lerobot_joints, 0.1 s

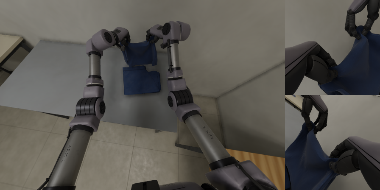R joints 60 -4 64 26 -72 -34, 779 -145 259, 36 14 -92, 72 59 37, 5, tips 15 51 121, 22 68 126, 5 74 124, -13 70 121, -32 68 110. L joints 64 -5 44 -152 52 145, 795 11 258, 38 -20 -90, -76 49 -42, 4, tips 15 -41 123, 21 -58 127, 5 -60 125, -12 -59 121, -29 -53 110. Torso joints 399. Base. Head -8 66. Camera 219 -8 689, 40 -6 -91, -14 -99 0
{"right_j1.pos": 60.1, "right_j2.pos": -3.5, "right_j3.pos": 64.3, "right_j4.pos": 26.0, "right_j5.pos": -71.6, "right_j6.pos": -34.2, "right_grip.pos": 5, "right_thumb_x.pos": 15.2, "right_thumb_y.pos": 51.0, "right_thumb_z.pos": 121.0, "right_index_x.pos": 22.3, "right_index_y.pos": 67.8, "right_index_z.pos": 125.7, "right_middle_x.pos": 5.0, "right_middle_y.pos": 73.8, "right_middle_z.pos": 124.2, "right_ring_x.pos": -12.8, "right_ring_y.pos": 69.7, "right_ring_z.pos": 120.9, "right_little_x.pos": -32.4, "right_little_y.pos": 67.9, "right_little_z.pos": 109.8, "left_j1.pos": 63.7, "left_j2.pos": -5.5, "left_j3.pos": 43.8, "left_j4.pos": -152.2, "left_j5.pos": 52.3, "left_j6.pos": 144.8, "left_grip.pos": 4, "left_thumb_x.pos": 15.0, "left_thumb_y.pos": -40.6, "left_thumb_z.pos": 123.0, "left_index_x.pos": 21.4, "left_index_y.pos": -58.3, "left_index_z.pos": 127.2, "left_middle_x.pos": 5.0, "left_middle_y.pos": -60.3, "left_middle_z.pos": 124.7, "left_ring_x.pos": -11.8, "left_ring_y.pos": -59.0, "left_ring_z.pos": 120.7, "left_little_x.pos": -29.2, "left_little_y.pos": -52.6, "left_little_z.pos": 109.8, "t1.pos": 398.7, "forward.pos": 0.0, "left.pos": 0.0, "turn_left.pos": 0.0, "pan.pos": -8.0, "tilt.pos": 66.0}

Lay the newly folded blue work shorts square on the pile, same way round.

{"right_j1.pos": 56.2, "right_j2.pos": -3.7, "right_j3.pos": 70.1, "right_j4.pos": 25.6, "right_j5.pos": -74.6, "right_j6.pos": -33.5, "right_grip.pos": 0, "right_thumb_x.pos": 19.2, "right_thumb_y.pos": 72.2, "right_thumb_z.pos": 109.0, "right_index_x.pos": 20.3, "right_index_y.pos": 49.2, "right_index_z.pos": 119.8, "right_middle_x.pos": 5.0, "right_middle_y.pos": 71.1, "right_middle_z.pos": 123.8, "right_ring_x.pos": -13.0, "right_ring_y.pos": 67.8, "right_ring_z.pos": 120.6, "right_little_x.pos": -32.4, "right_little_y.pos": 67.8, "right_little_z.pos": 109.8, "left_j1.pos": 59.3, "left_j2.pos": -5.3, "left_j3.pos": 51.0, "left_j4.pos": -153.0, "left_j5.pos": 56.1, "left_j6.pos": 146.0, "left_grip.pos": 0, "left_thumb_x.pos": 18.9, "left_thumb_y.pos": -67.3, "left_thumb_z.pos": 110.1, "left_index_x.pos": 19.4, "left_index_y.pos": -35.1, "left_index_z.pos": 117.5, "left_middle_x.pos": 5.0, "left_middle_y.pos": -53.4, "left_middle_z.pos": 121.5, "left_ring_x.pos": -11.8, "left_ring_y.pos": -56.9, "left_ring_z.pos": 119.9, "left_little_x.pos": -29.6, "left_little_y.pos": -52.4, "left_little_z.pos": 109.8, "t1.pos": 398.7, "forward.pos": 0.0, "left.pos": 0.0, "turn_left.pos": 0.0, "pan.pos": -8.0, "tilt.pos": 66.0}
